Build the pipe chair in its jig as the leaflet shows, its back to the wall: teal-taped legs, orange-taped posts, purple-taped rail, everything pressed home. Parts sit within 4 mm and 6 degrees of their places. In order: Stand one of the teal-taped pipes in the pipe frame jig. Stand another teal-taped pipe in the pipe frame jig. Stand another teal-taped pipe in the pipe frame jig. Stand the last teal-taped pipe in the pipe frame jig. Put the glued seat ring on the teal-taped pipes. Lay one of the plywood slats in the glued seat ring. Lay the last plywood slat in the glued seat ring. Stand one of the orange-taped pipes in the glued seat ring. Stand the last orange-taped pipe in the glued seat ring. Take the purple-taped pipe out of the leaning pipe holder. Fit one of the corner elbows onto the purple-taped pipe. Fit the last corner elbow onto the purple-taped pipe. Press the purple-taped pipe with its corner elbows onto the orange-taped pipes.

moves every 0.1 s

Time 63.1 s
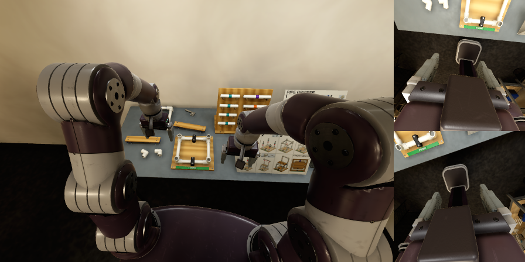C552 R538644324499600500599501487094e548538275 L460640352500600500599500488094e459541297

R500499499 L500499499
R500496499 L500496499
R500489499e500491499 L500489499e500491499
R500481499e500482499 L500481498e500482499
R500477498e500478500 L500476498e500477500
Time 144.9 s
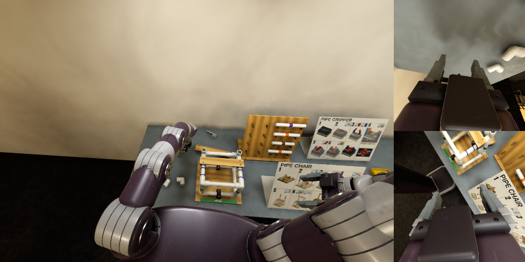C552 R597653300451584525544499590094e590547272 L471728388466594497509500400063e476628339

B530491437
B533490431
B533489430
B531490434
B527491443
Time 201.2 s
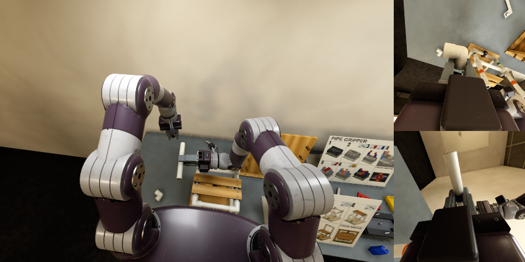C552 R481654332400500504500400500020e542588314 L473659367503600499600497507026e465557316

L539480482507510497500
L527496477505507497500
L512508479502504498500
L503510488
hold
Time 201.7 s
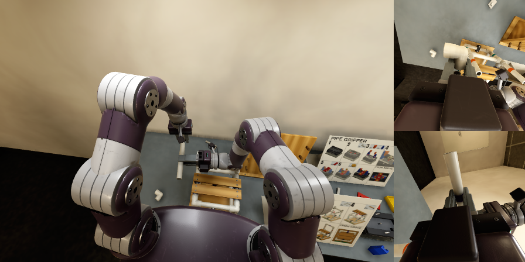C552 R481654332400500504500400499020e542588315 L485657360506600506600494496026e469552308

hold
L500499498
hold
L500499498
hold
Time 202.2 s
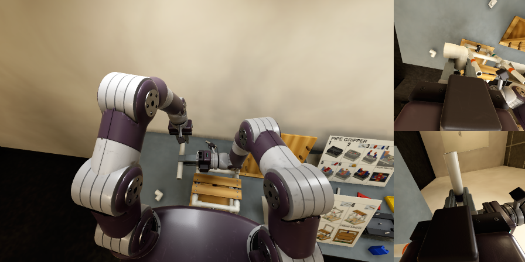C552 R481654332400500504500400499020e542588314 L485657359506600506600494496026e469552308

hold
hold
hold
hold
R501499498 L501499498
hold
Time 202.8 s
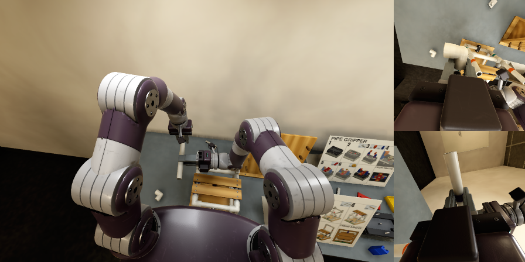C552 R481654332400500504500400499020e542587314 L485657359506600506600494496026e469552308

hold
hold
L499497497502499500500
L499496495503498500500
L499497491
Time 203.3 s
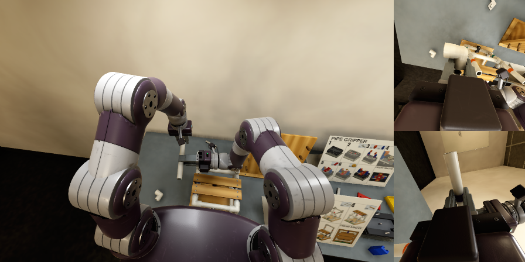C552 R481654332400500504500400499020e542587314 L485657358506599508600494497026e469551306

L499498488
L500499488
L500499491
L500499492
L500499493
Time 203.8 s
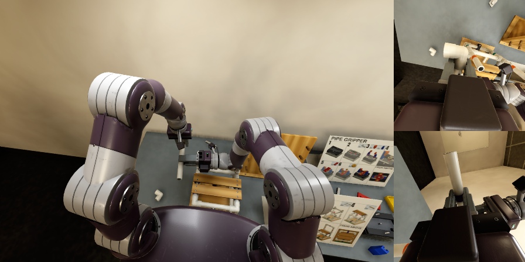C552 R481654332400500504500400499020e542588314 L484657353506599508600494497026e469549303

L500500494499500501500
hold
hold
L500499495
L500499491
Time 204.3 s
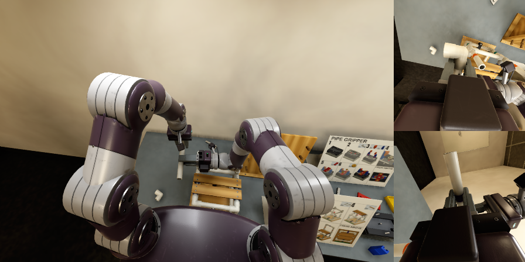C552 R481655332400500504500400500020e542588314 L484657352505600508600495497026e469549302

L500499490
L500499491
L500499494
R500500500500500500500
hold
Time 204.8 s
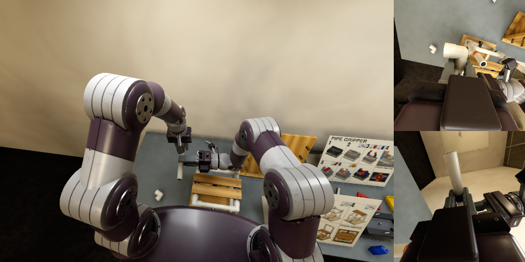C552 R481655331400500504500400499020e542588314 L484657350505600508600495497026e469548301

R500499501
hold
L500499498
L500499500
hold
hold
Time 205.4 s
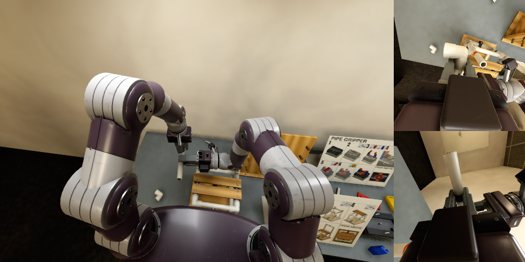C552 R481654332400500504500400499020e542588315 L484657350505600508600495497026e469548301

hold
L501499498500500500517
hold
L500499499
hold
L500496499
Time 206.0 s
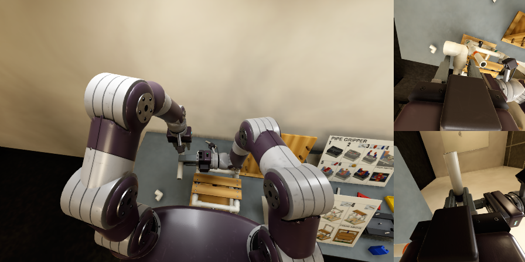C552 R481655332400500504500400499020e542588314 L484657350506600508600495497043e469548301

L500484499
L498472498501499500500
L488468494502494500500
L478471491503488499500
L472481494505485498500
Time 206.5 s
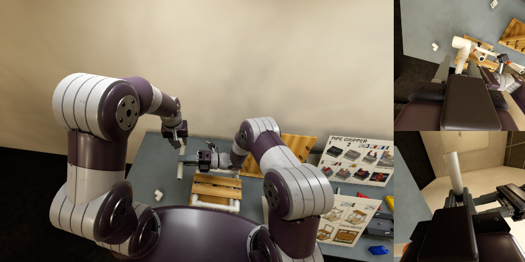C552 R481655332400500504500400499020e542588314 L479645348506599511600494506043e464542291

L472492500508484498500
L471502499507483499500
L470511493504482500506e493498496
L471522484500482500500e494501504
L472531476496482500500e494506512
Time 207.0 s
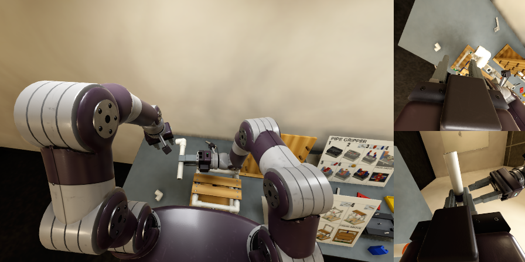C552 R481655332400500504500400499020e542588315 L464648345503598521593489536049e459541286

L475539470492483500500e494511520
L478542467489485501500e494515527
L482544465487486501500e493519533
L485545468488487500500e491524536
L486547485496488500500e489529539
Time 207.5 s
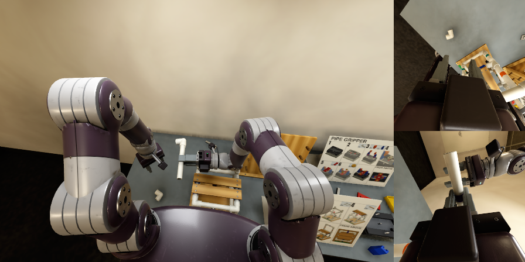C552 R481655332400500504500400500020e542588315 L454670330500600502580498561049e455549301

L485547504505488501500e488533540
L484547516511489502500e487537540
L484548519512490502500
L487549506505490500500
L490551490498490499500
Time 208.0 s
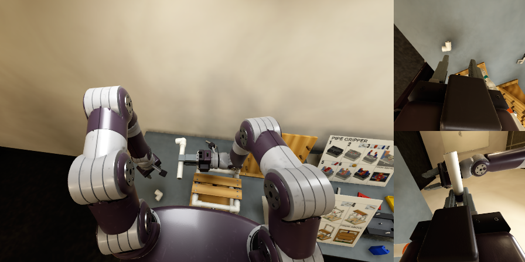C552 R481654332400500504500400499020e542587314 L446695335498599513566492575049e448569321

L492552484494491499500
L493553484494492499500
L493552487495492499500
L493550490496493499500
L495541493497494499500
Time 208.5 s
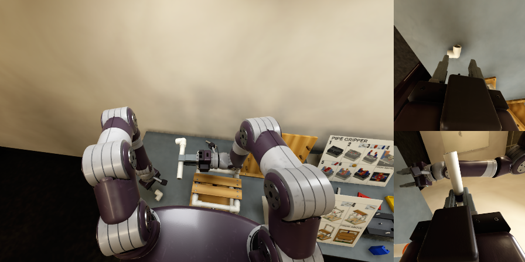C552 R482654332400500504500400499020e543587314 L441723329500600502554499584049e441597331

L497529495498496500500
L499515497
hold
hold
hold
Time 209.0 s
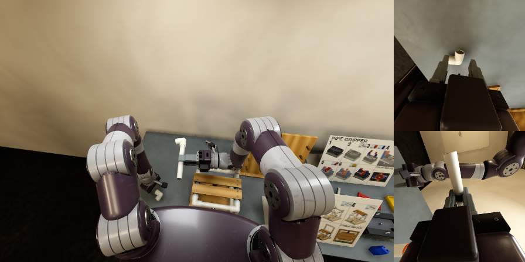C552 R481654332400500504500400499020e542587314 L440732328500600500551500586049e439605332

hold
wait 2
L500510500500499500500
L499521501
L499526501
L500526500501500500500
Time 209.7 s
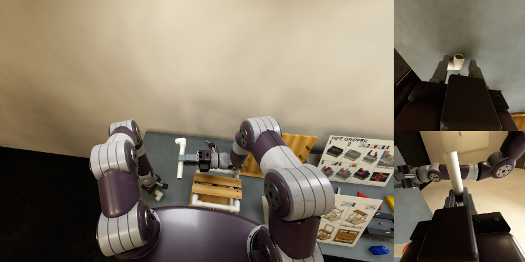C552 R481654332400500504500400499020e542587314 L440738328500600500550500587049e439613333

L500523499
L501517499
L501508499
L501502499
hold
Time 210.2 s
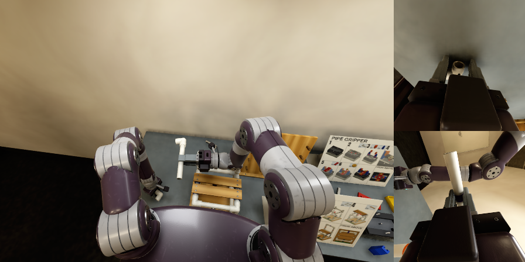C552 R481654332400500504500400499020e543587314 L440747328500600500550500587049e439621332

L500499499500500500460
L500499499500500500460
L501499499500500500465
L501499499
hold
hold
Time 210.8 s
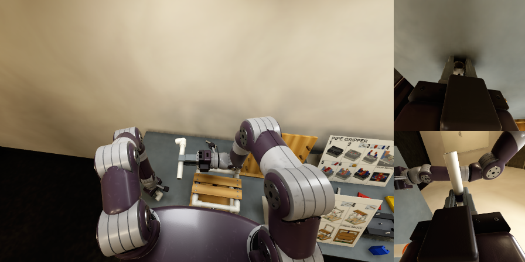C552 R481654332400500504500400499020e543587314 L440747328500600500550500587026e439621332

R496491502500498500500 L500485499
R490484507500497500500 L501470498
R488482516500495500500 L503460491496500499500
R490484524500494500500 L506458483491501497500
R493489528500494500500 L508462479488502496500
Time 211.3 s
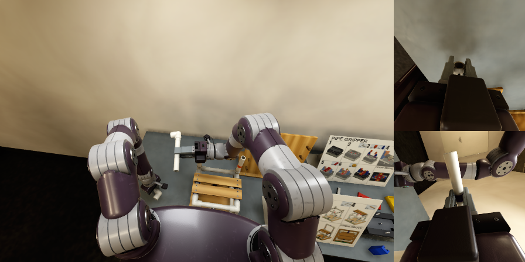C552 R477647339400500496500400500020e540584315 L441732325502600495551503586026e439606332

R495494527500495500500e499504505 L508469477487501497500e500474506
R496497524500495500500 L507474477487501497500
R497500518501496500500 L506479481490501497500
R498502513501497500500 L505483486492501498500
R499502510500497500500 L504485488493500498500
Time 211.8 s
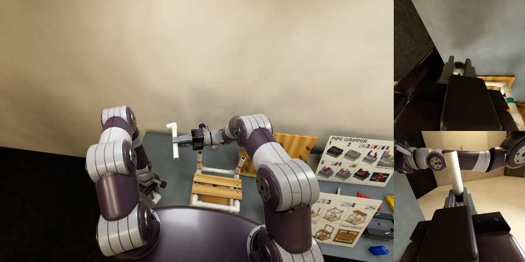C552 R474647350401500487500400500020e539590319 L444720315506597476553517583026e440595333

R499502510500497500500 L503486487494500498500
R499502510500498500500 L504487488494501498500
R499502510500498500500 L505486489494501498500
R497506514500496500500 L507476483491501498500
R495511519500493500500 L509464474486502496500
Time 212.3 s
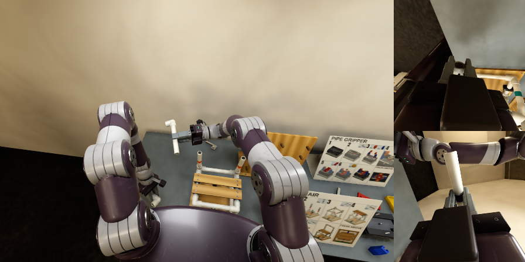C552 R473649357402500480500400500020e539598323 L447712309510593465555525580026e440589332

R495514518500493500500 L510454471483502496500
R497512513500495500500 L510451474484502496500
R498507506501497500500 L508450488491504497500
R500502501 L507450505501506499500
L507450517508507501500
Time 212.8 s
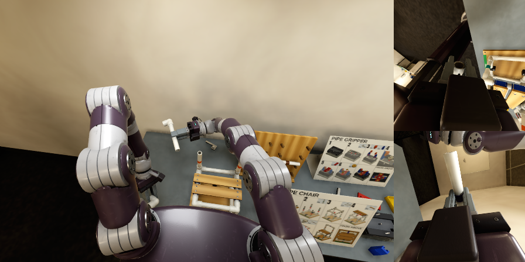C552 R471655363405500470500400500020e537611327 L451687301511586449561534571026e446569324

L509452523511508501500
L512456526513509500500
L514459528514510499500
L517463528514511499500
L520466527514512498500
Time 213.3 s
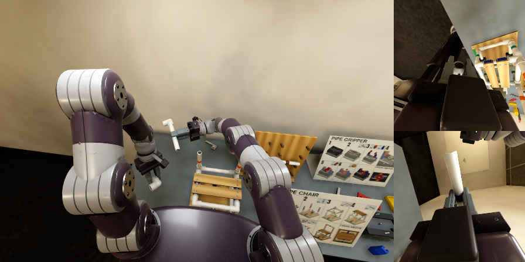C552 R471655363404500471500400500020e537611327 L457664315503595470573518566026e457546303

L524470526513513497500
L527472525513513497500
L528476522511513496500
L528481518509513496500
L527488514506513496500
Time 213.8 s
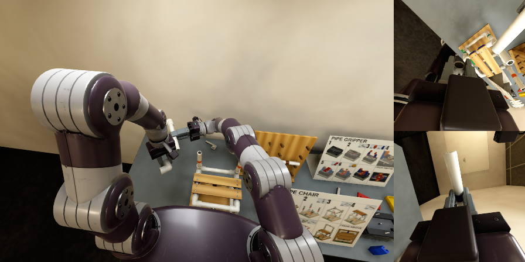C552 R471654363404500471500400500020e537611328 L470651328503599490587502549026e462540291

L526494510504512496500
L524503511503510496500
L522511515504509496500
L514516517504507497500
L506518516503504498500
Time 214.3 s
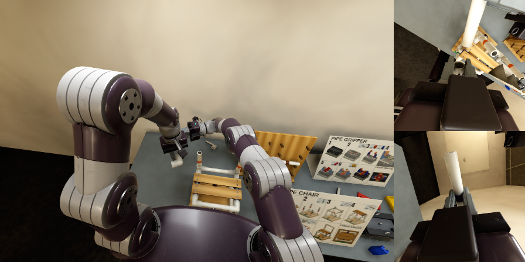C552 R470655363404500471500400500020e537611328 L481654335507600495595495532026e466542296

L500513511
hold
L500500500
hold
hold
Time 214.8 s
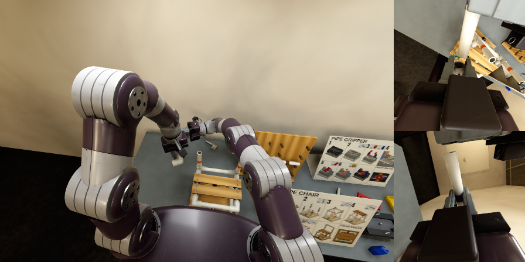C552 R471654363404500471500400500020e537611327 L481657338508600496595494531026e467544300

hold
hold
hold
hold
L500499505
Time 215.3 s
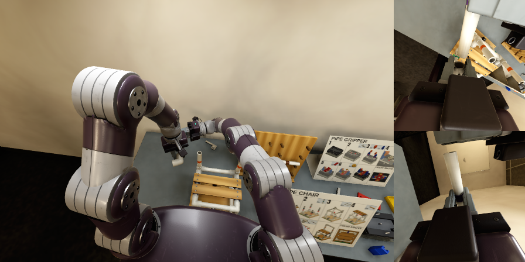C552 R471655363404500471500400500020e537611327 L481657338508600496595494531026e467544300

L499500511501500500500
L498500511
L497500508
L498499506
L498499505
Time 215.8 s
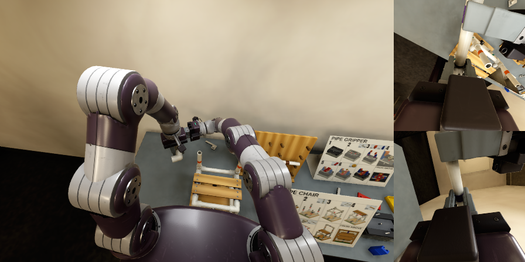C552 R471655363404500471500400500020e537611327 L480657343508600497595493531026e466546303

L499499505
L499499505
hold
hold
hold
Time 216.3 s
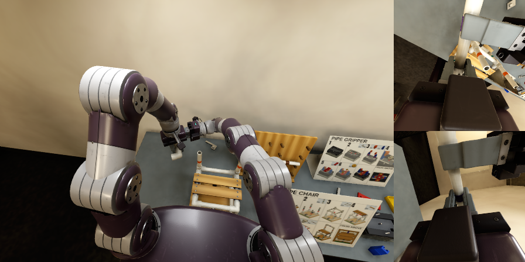C552 R471655363404500471500400500020e537611327 L479657346508600497595493531026e466546304

L499499502
L498499506
L498499508
L498499507
hold
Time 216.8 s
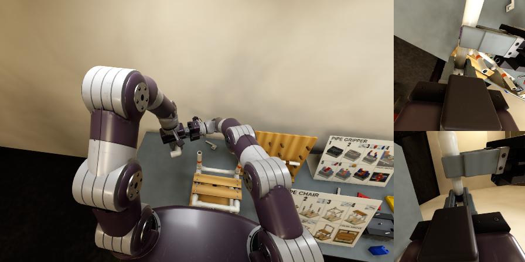C552 R470654363404501471500400500020e537611327 L478657349508600497595494531026e466547306

hold
hold
R501499497500500501500 L501499499
L501499498
L501499498
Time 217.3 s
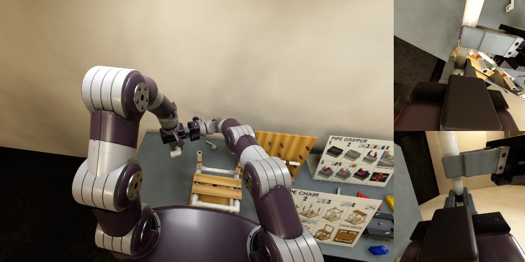C552 R471654363404500471500400500020e537611327 L478657349508600497595493531026e466547306

hold
R500499498
L501499499500501500517
hold
hold
hold
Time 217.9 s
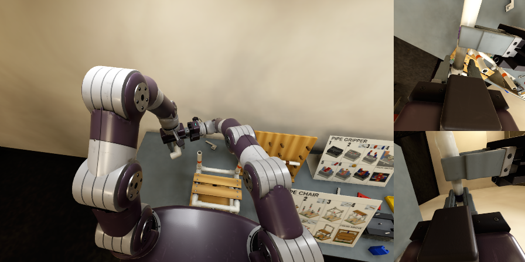C552 R470655363404500471500400500020e537611327 L478657349508600497595493530043e466547306

L500497498
L500484498
L500471499501500501500
L497469503506503501500
L493473508511506501500
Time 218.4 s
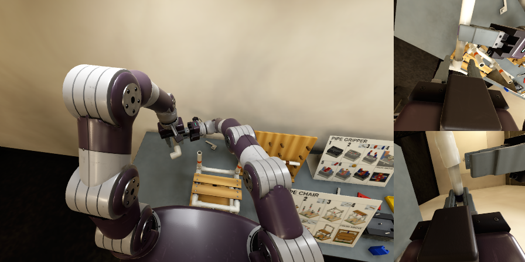C552 R470655363404500471500400500020e537611327 L477647350507600503596492527043e464543299

L490480512513509501500
L489485514515510502500
L489486516516510503500
L489485516516509503540
L489484516516509504540
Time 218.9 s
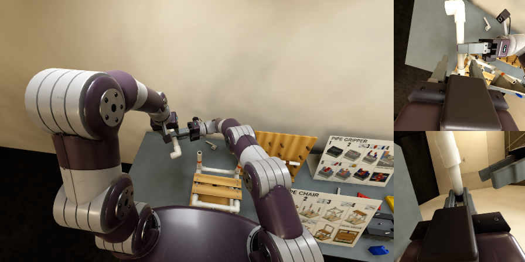C552 R470655363404500471500400500020e537611327 L471639358506596529599492507068e461539290

L488484516516509505540
L489482517516509505512
L490481519517508505500
L493479522518506504500
L496477524519504503500
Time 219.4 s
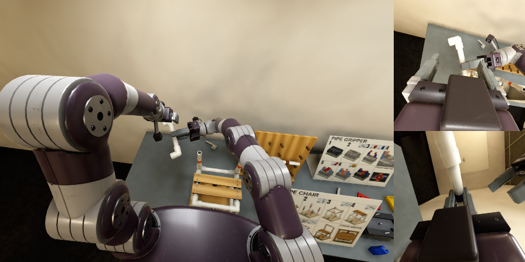C552 R470655363404500471500400500020e537611327 L466629369504583556600501492094e460537284

L497475525519503502500
L497473524519503502500
L496471522519503503500
L495470521520502503500
L495468519520501504500
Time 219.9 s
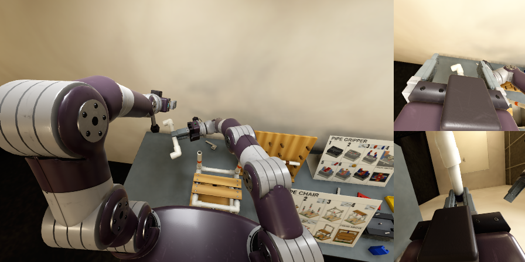C552 R470655363404500471500400500020e537611327 L464614382504559581599509488094e459537281

L496467516519501504500
L496466514519501504500
L496465512519501504500
L495464510519501504500
L495463508519501505500
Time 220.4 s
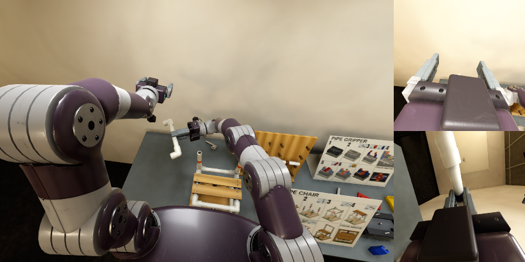C552 R470655363404500471500400500020e537611327 L461596389502529596597521491094e458537279

L496463506519500505500
L495465503518500505500e499499501
L492474497513502505500e498498499
L489485493507503505500e497498496
L493494493503502503500e498500497
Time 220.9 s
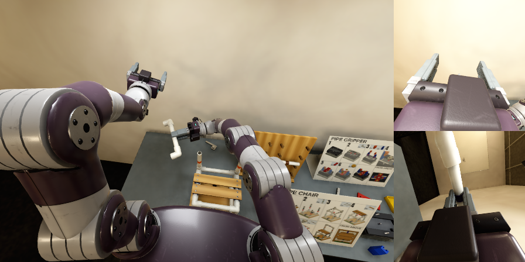C552 R470655363404500471500400500020e537612327 L456584389504507600595532494094e457537277

Le499501500
hold
L501499499
L502500498500502500500
L510503495499508502500
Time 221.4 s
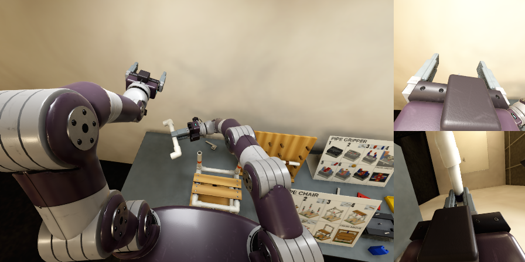C552 R470655363404500471500400500020e537612327 L457584389506507600594532492094e457537277

L519507492497514504500
L524510490495517506500
L525512489494517506500
L525514487493518506500
L524515485493518506500
